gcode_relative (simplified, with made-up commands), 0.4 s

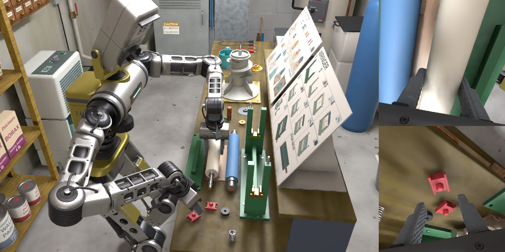R 363 -248 63, 25 32 -91, -78 62 0, 48. L 384 55 60, 1 0 -100, -100 -8 -1, 47. Base. Camera 551 -1046 949, -19 80 -57, 98 21 -3

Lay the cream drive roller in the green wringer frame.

T2 G91 G1 X-1.1 Y-22.5 Z93.8 A0.5 B-6.1 C0.1 S38.1
